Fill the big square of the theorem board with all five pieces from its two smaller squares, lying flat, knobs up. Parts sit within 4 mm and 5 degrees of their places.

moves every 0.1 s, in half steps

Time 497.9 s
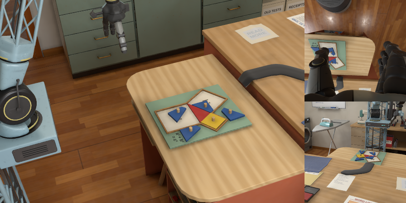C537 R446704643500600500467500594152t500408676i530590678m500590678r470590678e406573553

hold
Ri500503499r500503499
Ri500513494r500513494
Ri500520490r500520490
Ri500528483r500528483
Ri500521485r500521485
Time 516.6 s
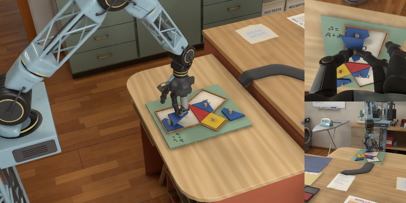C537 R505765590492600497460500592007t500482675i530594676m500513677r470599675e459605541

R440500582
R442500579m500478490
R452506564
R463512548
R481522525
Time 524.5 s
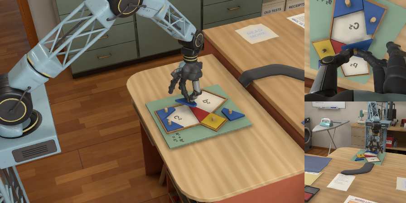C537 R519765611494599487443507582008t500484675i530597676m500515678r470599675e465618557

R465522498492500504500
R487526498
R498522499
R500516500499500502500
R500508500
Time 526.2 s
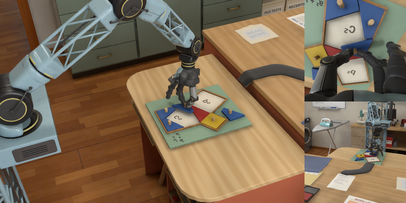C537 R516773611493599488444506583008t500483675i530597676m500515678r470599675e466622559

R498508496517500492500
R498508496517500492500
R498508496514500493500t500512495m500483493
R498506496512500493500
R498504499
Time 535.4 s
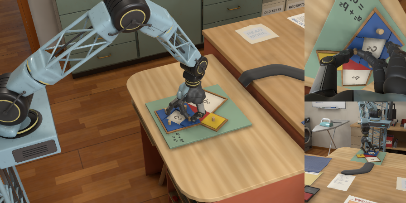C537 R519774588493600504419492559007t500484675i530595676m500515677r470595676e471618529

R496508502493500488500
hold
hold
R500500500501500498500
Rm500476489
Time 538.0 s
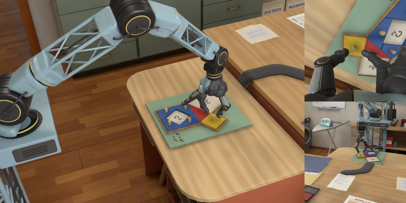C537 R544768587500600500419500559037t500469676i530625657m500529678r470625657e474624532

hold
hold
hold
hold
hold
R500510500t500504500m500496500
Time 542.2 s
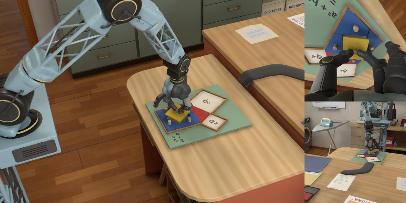C537 R506769597498598518419488558007t500483675i530595677m500514677r470595676e465609527

R501512498502502501500
R501510498
R501506496
R500502493498500499500
R498504496491500499500
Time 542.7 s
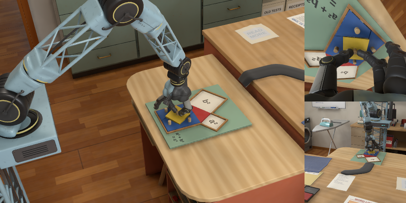C537 R506771596498598518420488559007t500483675i530595677m500514677r470595676e466611527

R498508503487500498500
R499512509482500498500
R500512507482500498500
R499510509484500499500
R499510509487500498500
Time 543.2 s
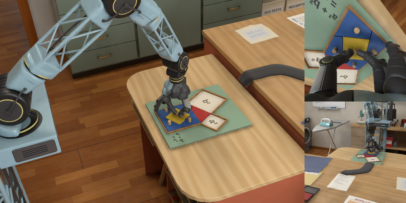C537 R506774597499600504420497560007t500483675i530595677m500514677r470595676e464611540

R499506504491500499500
R499502502
hold
hold
Rt500512495m500481491
R500500500499500502500t500504499m500493498
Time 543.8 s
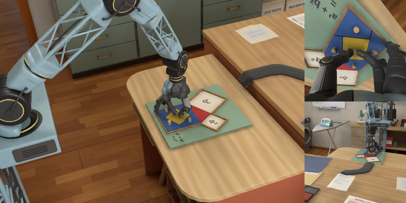C537 R506775598500600501420499560007t500483675i530595677m500514677r470595676e463611544

Rt500499500m500500501
R500500500m500501500
R500496500
R500492500t500499500m500500499
R500484500t500497499m500502499
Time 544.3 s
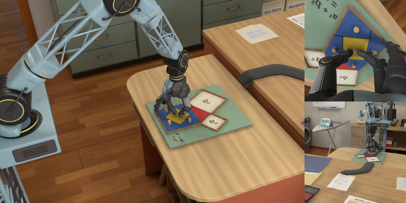C537 R506774598499600501420499560012t500481675i530595677m500516677r470595676e463611544

R500474500t500492500i500510495m500508500r500510495
R500454500t500488501i500517491m500512501r500519489
R498434499t500487501i500522486m500513501r500520488
R499416497t500487501i500518487m500513501r500518488
R498410496t500487500i500512491m500512500r500512491
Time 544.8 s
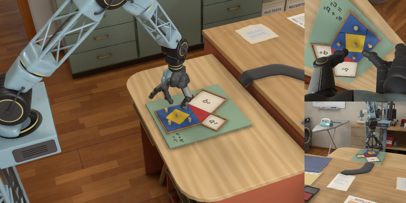C537 R506759597499600501420499560043t500466676i530618662m500532678r470618662e458603540

R498416496t500487500i500508494m500512500r500508494
R498428496t500488500m500511500r500504496
R499450497t500492500i500502498r500502498
R501472498
R500490500
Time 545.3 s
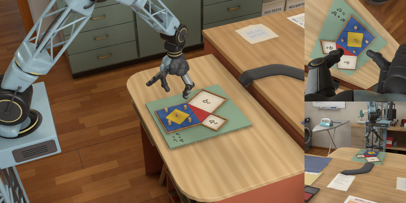C537 R506745597499600501420499560068t500453676i530622659m500545678r470620661e450595535

Ri500503497r500503497
Rr500503497
Rr500503497
Rr500503497
Rr500503497
Rr500503497
Rr500503497
hold
Rr500505496
Rr500506495
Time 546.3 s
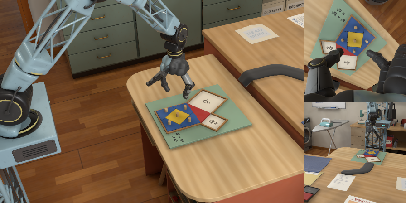C537 R506745597499600501420498560069t500452676i530622659m500545678r470616665e450595535

hold
Rr500505496
Rr500505496
Rr500505496
Rr500503497
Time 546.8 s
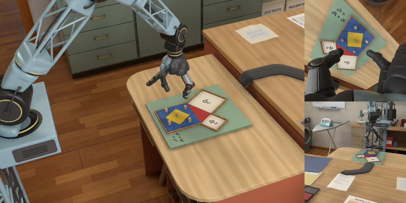C537 R506745597499600501420498560069t500452676i530622659m500545678r470622660e450595535

done
